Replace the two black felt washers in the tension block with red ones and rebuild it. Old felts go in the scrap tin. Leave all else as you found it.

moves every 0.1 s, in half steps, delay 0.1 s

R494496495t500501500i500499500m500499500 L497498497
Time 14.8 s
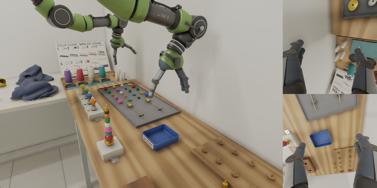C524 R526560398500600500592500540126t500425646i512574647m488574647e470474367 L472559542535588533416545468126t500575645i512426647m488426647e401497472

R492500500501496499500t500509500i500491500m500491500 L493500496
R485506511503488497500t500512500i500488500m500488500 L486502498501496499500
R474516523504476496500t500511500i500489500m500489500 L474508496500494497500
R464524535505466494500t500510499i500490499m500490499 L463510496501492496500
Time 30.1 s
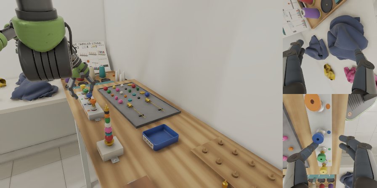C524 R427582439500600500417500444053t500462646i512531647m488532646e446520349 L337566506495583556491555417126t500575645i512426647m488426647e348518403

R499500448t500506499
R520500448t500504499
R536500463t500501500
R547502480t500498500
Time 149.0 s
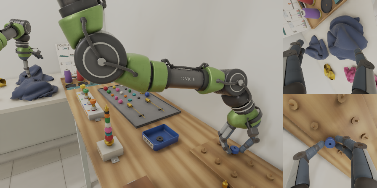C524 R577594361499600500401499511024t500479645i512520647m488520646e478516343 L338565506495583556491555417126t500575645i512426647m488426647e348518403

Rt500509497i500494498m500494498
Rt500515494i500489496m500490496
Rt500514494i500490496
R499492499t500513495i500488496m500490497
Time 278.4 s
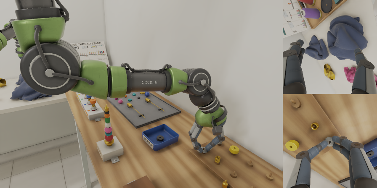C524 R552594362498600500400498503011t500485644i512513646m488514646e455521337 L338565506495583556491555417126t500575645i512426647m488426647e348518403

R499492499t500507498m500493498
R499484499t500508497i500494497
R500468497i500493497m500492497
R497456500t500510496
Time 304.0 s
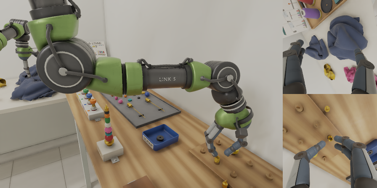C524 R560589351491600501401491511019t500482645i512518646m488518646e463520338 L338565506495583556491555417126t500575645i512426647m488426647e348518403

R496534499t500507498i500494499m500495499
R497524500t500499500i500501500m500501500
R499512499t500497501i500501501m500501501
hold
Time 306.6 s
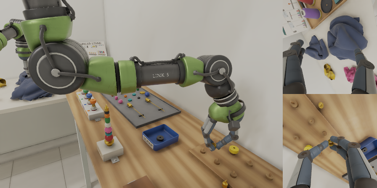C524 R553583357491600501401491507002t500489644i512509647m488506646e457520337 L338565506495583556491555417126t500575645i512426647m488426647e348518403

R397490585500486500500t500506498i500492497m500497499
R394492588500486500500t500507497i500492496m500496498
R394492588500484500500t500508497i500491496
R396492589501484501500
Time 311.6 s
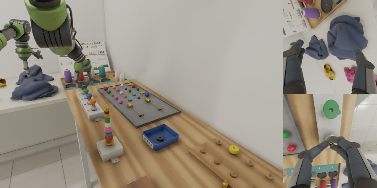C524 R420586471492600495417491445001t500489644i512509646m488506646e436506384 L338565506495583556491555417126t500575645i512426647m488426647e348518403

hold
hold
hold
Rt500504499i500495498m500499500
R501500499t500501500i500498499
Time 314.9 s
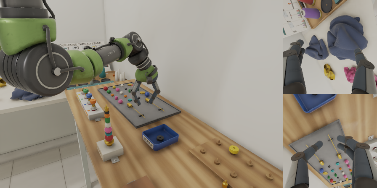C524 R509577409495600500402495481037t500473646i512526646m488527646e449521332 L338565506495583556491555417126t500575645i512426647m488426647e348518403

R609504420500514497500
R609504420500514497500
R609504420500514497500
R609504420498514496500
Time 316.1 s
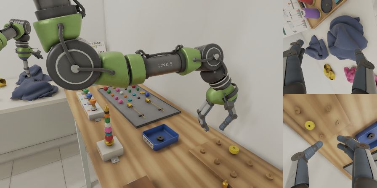C524 R566580368498600500400498506037t500473646i512526646m488527646e469519342 L338565506495583556491555417126t500575645i512426647m488426647e348518403

R560528454500508497500
R531530474
R509522490499502499500
hold
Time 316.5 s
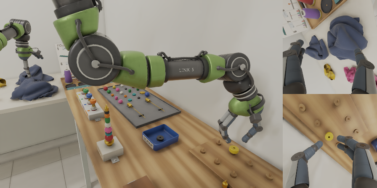C524 R576585361499600500401499510037t500473646i512526646m488527646e476517342 L338565506495583556491555417126t500575645i512426647m488426647e348518403

hold
hold
hold
hold
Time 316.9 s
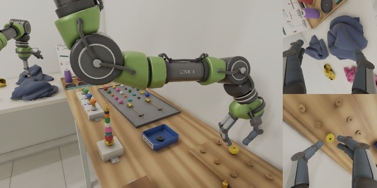C524 R577586361499600500401499511037t500473646i512526646m488527646e476517342 L338565506495583556491555417126t500575645i512426647m488426647e348518403

hold
hold
R497498500
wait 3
R499510499
R499520499
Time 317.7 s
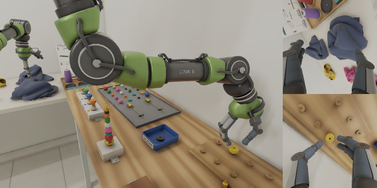C524 R576586361499600500401499511037t500473646i512526646m488527646e476517342 L338565506495583556491555417126t500575645i512426647m488426647e348518403

R497532497
R498538496
R498534496
R500526497
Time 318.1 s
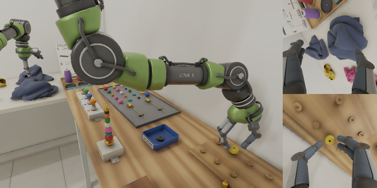C524 R576592361499600500401499511037t500473646i512526646m488527646e478517342 L338565506495583556491555417126t500575645i512426647m488426647e348518403

hold
hold
hold
hold
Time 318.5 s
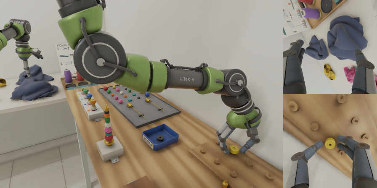C524 R576594361499600500401499511037t500473646i512526646m488527646e478516343 L338565506495583556491555417126t500575645i512426647m488426647e348518403

Rt500506499i500495500m500492500
Rm500490500
Rt500505500m500496500
Rt500504500i500495500m500496500
Rt500504500
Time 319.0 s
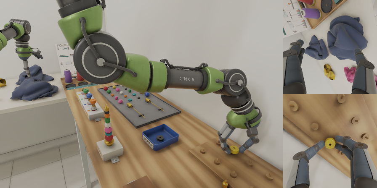C524 R576594361499600500401499511025t500479645i512521646m488520646e478517343 L338565506495583556491555417126t500575645i512426647m488426647e348518403

Rt500501500i500500501m500500501
Rt500508497i500495498m500493498
Rt500514494i500490496m500488496
R499496499
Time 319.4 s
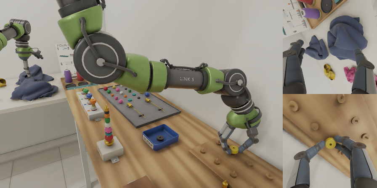C524 R576594361499600500401499511020t500482644i512518646m488518646e478517343 L338565506495583556491555417126t500575645i512426647m488426647e348518403

R499488499t500512496
R497474500
R497460500t500510497i500492498
R489452503500498500500m500490497
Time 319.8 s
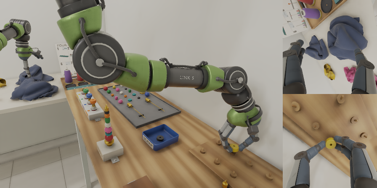C524 R576591361499600500401499511019t500482644i512518646m488518646e477517342 L338565506495583556491555417126t500575645i512426647m488426647e348518403

R474450514500494500500t500509497i500493498
R449458532500490500500m500491497
R422470554500484500500
R402482568500480500500
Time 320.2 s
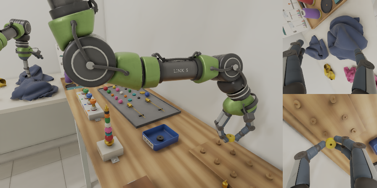C524 R569583366500600500400500506019t500482644i512518646m488518646e470519342 L338565506495583556491555417126t500575645i512426647m488426647e348518403

R391488574500476500500t500511496i500492497m500489496
R389490575501476501500t500512496i500491497m500488496
R389492575501476501500i500490497
R389492575501476501500
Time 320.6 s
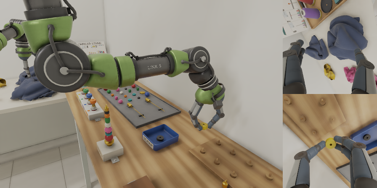C524 R550581379500600500400500491019t500482644i512518646m488518646e456520339 L338565506495583556491555417126t500575645i512426647m488426647e348518403

R389492575501476501500
R389492575501476501500i500491497
R389492575501476501500
R391492577501476501500
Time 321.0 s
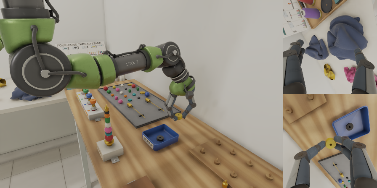C524 R531580393500600499403500477019t500482644i512518646m488518646e448521333 L338565506495583556491555417126t500575645i512426647m488426647e348518403

R391494577501476501500
R391494574501476501500
R389492575501476501500
R389492575501476501500
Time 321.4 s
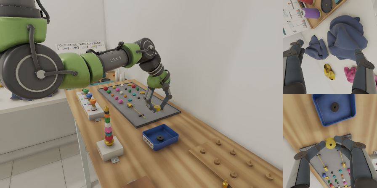C524 R512579406500600500407500463019t500482644i512518646m488518646e446520329 L338565506495583556491555417126t500575645i512426647m488426647e348518403

R391492577501476501500
R391492577501476501500
R391492577501476501500
R391492577500476503500
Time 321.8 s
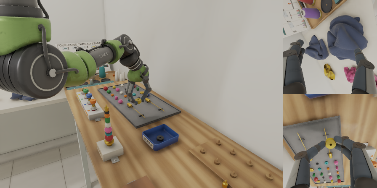C524 R493578420501600500413500450019t500482644i512518646m488518646e449520329 L338565506495583556491555417126t500575645i512426647m488426647e348518403

R391492577500476503500t500511497i500492498
R391492577500476503500
R389492575501476501500t500511496
R389492575501476501500m500489496
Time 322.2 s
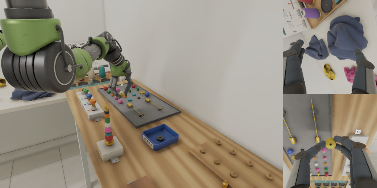C524 R473577433500600499422500438019t500482645i512518646m488517646e451521336 L338565506495583556491555417126t500575645i512426647m488426647e348518403

R391490577501476501500t500509497i500493498m500490496
R392490575501476501500
R392492575501476501500t500508497i500494498m500491496
R391492574500476503500m500491497
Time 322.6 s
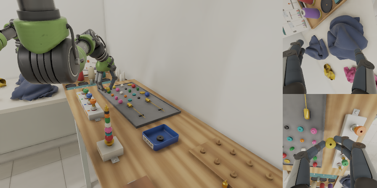C524 R454575447500600500431500427019t500482645i512518646m488517646e450520348 L338565506495583556491555417126t500575645i512426647m488426647e348518403

R389492575500476503500
R389492575501476501500t500509497
R392494575501476501500t500510497i500493498m500490497
R396500571501476501500m500490496
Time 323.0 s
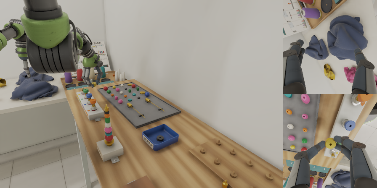C524 R435574460500600500443500418019t500482645i512518646m488518646e445517362 L338565506495583556491555417126t500575645i512426647m488426647e348518403

R404508565501478501500
R425518551501484501500
R454526531501490501500
R479524514
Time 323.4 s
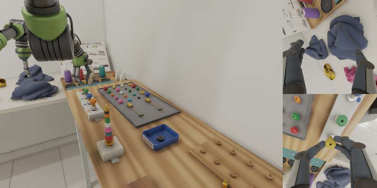C524 R420577470500600500452500412019t500482645i512518646m488517646e439512373 L337566506495583556491555417126t500575645i512426647m488426647e348518403

R496516502
hold
hold
R501498496500500500500
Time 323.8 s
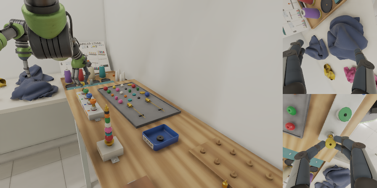C524 R420579471500600500453500412019t500482645i512518646m488517646e439512374 L338565506495583556491555417126t500575645i512426647m488426647e348518403

hold
R503502497
R504508498
R505512497
R504512496
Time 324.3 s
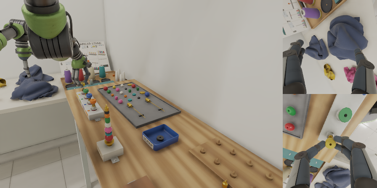C524 R420581471500600500453500412019t500482645i512518646m488517646e439512374 L338565506495583556491555417126t500575645i512426647m488426647e348518403

R503508497
hold
hold
hold
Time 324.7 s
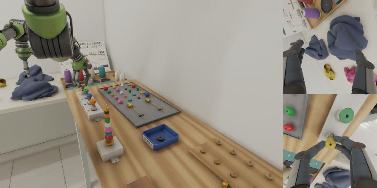C524 R420582471500600500453500412019t500481645i512518646m488517646e439512374 L338565506495583556491555417126t500575645i512426647m488426647e348518403

hold
hold
R504500496
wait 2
R504500496500528500500
R504500496500554500500
R504500496500574500500
R503498494500576500500
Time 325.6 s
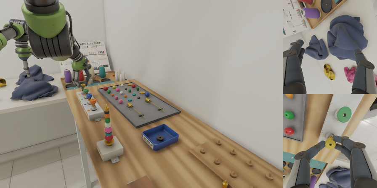C524 R420582470499600500437500422019t500481645i512518646m488517646e437510377 L338565506495583556491555417126t500575645i512426647m488426647e348518403

R503498494500554500500
R504498496499528499500
hold
hold
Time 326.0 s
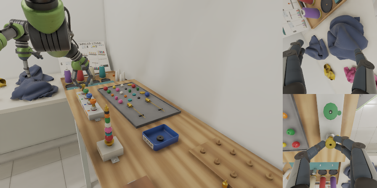C524 R420582470499600500417500444019t500482645i512518646m488518646e435508381 L338566506495583556491555417126t500575645i512426647m488426647e348518403

hold
R501498493t500507498i500496499m500493498
R498498493t500502499i500498499m500498499
R497498492t500499500i500501500m500501500
R494498489t500498500i500502500m500502500
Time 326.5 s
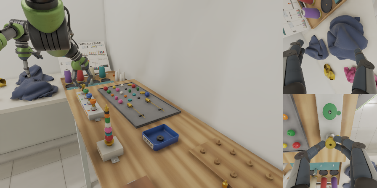C524 R420582470500600500417500445021t500480645i512518646m488518646e435508381 L338566506495583556491555417126t500575645i512426647m488426647e348518403

R492498488t500498500i500504500m500504500
R491498489t500497500i500505500m500505500
R490498491t500489499i500512500m500512500
R488498492t500489499
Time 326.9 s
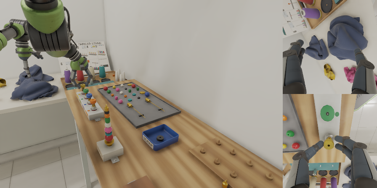C524 R419582469500600500417500445031t500474646i512522646m488522646e434508380 L338565506495583556491555417126t500575645i512426647m488426647e348518403

R488498492t500490499
R490496491t500497500
R496496478t500501500
R499498462
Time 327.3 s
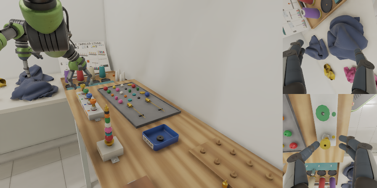C524 R417581468500600500417500444051t500464645i512531646m488531646e434509379 L338565506495583556491555417126t500575645i512426647m488426647e348518403

R493498454t500504500
R478498456t500505500
R462498471t500506500
R453498490t500506500
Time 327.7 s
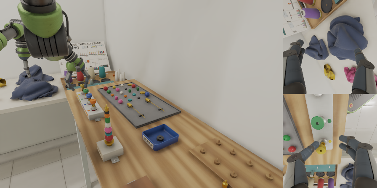C524 R416581461500600500417500445050t500464645i512532646m488532646e435512373 L338565506495583556491555417126t500575645i512426647m488426647e348518403

R455500514
R465498530
R485498540
R505498542t500498500
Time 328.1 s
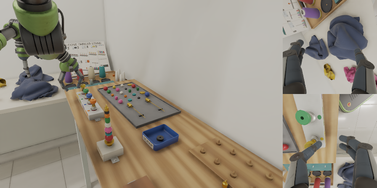C524 R408581463500600500417500444044t500471645i512532646m488532646e430508378 L337565506495583556491555417126t500575645i512426647m488426647e348518403

R525500536501500501500t500497500
R541500523t500495501m500500501
R550500502t500493501
R551500482t500493501
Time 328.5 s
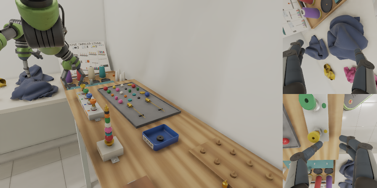C524 R411581470499600500417500444043t500471645i512532646m488532646e431506382 L337566506495583556491555417126t500575645i512426647m488426647e348518403

R540502458t500495500
R523502445
R497500446
R478500456t500503500
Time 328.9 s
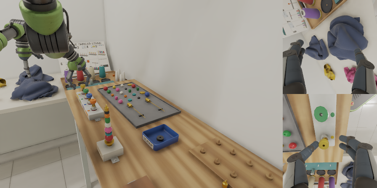C524 R418581465499600500417500444052t500462646i512532646m488532647e435511374 L338565506495583556491555417126t500575645i512426647m488426647e348518403

R462500474t500504500
R454500491t500505500
R457500512t500505500
R465498530t500503500
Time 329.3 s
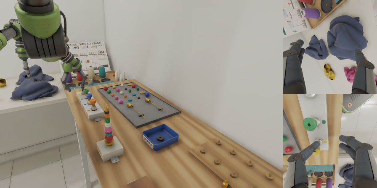C524 R412582460500600500417500445048t500467646i512532646m488532647e433511374 L338565506495583556491555417126t500575645i512426647m488426647e348518403

R485498543t500501500
R505498545
R526498537t500497500
R541500523t500495500
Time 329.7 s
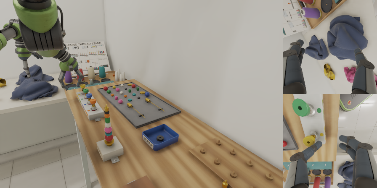C524 R408582467500600500417500444043t500472645i512532646m488532647e430506382 L337566506495583556491555417126t500575645i512426647m488426647e348518403

R551500503t500493501
R551500482t500492501
R542502460
R524502446
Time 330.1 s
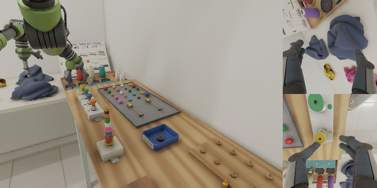C524 R415581469499600500417500444052t500463646i512532646m488532647e434509379 L338566506495583556491555417126t500575645i512426647m488426647e348518403

R499500448t500502500
R478500456t500504500
R462500474t500504500
R456500492t500505499
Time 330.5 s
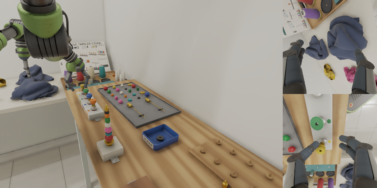C524 R415582461500600500417500444052t500462646i512532646m488532647e435512373 L338565505495583556491555417126t500575645i512426647m488426647e348518403

R458500514t500505499
R466498532
R485498543t500501500
R505498545t500498501
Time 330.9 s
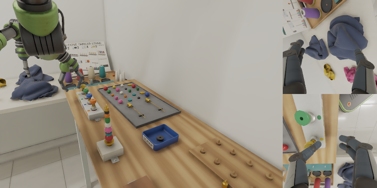C524 R408582463500600500417500445045t500470645i512532646m488532647e431508378 L337565506495583556491555417126t500575645i512426647m488426647e348518403

R526498537t500497501
R541500523t500495501
R551500503t500494501
R552500484t500494501
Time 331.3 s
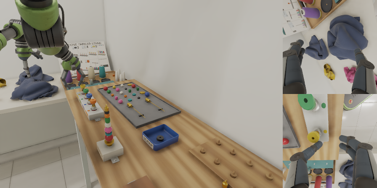C524 R411582470499600500417500444044t500470645i512532646m488532647e431506382 L337566506495583556491555417126t500575645i512426647m488426647e348518403

R540502477t500495500
hold
Rt500501500
Rt500502500
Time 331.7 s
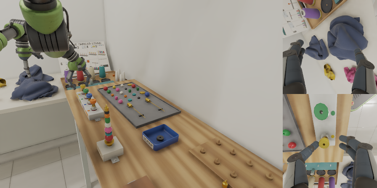C524 R417582468499600500417500444052t500463646i512532646m488532647e434509379 L338565506495583556491555417126t500575645i512426647m488426647e348518403

Rt500503500
Rt500504500
Rt500505500
R504498487
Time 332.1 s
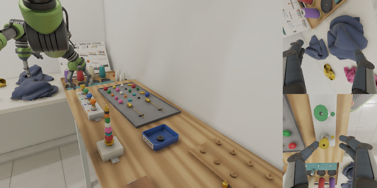C524 R417582468500600500417500444051t500464646i512532646m488532647e434508379 L338566506495583556491555417126t500575645i512426647m488426647e348518403

R504498471t500505499
R498500458t500505499
R483500453t500506499
R467500462t500507499
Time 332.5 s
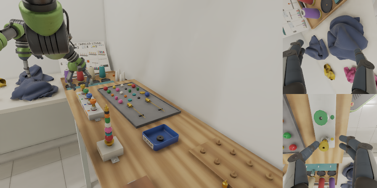C524 R418582464500600500417500445051t500464646i512532646m488532647e435511374 L338565506495583556491555417126t500575645i512426647m488426647e348518403

R455498478t500507499
R453498501t500506499
R459498522t500502500
R476500535t500499500
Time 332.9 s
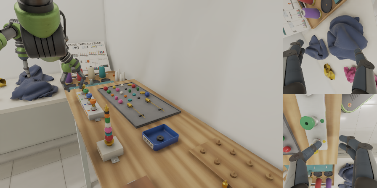C524 R410582461500600500417500445044t500471645i512532646m488532647e432510375 L337565505495583556491555417126t500575645i512426647m488426647e348518403

R495498541t500496501
R516498539
R534498531t500495501
R547500513t500494501
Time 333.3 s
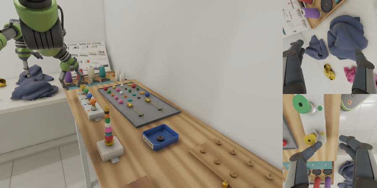C524 R409582468499600500417500444043t500471645i512532646m488532647e430506382 L337565506495583556491555417126t500575645i512426647m488426647e348518403

R552502490t500493501
R546502469
R533502452t500498500
R510500447
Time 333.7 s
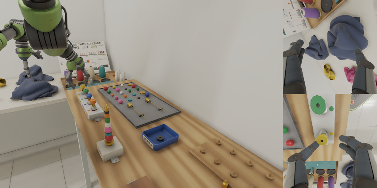C524 R416582468499600500417500444052t500462646i512532646m488532647e434509378 L338566506495583556491555417126t500575645i512426647m488426647e348518403

R489500450t500503499
R468498463t500504499
R457498483t500505499
R455498502
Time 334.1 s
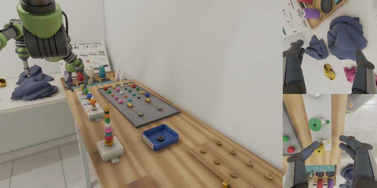C524 R415582460500600500417500445051t500463645i512532646m488532647e434511373 L338565505495583556491555417126t500575645i512426647m488426647e348518403

R462498522t500503500
R474498538t500501500
R494498546
R505498545t500498501
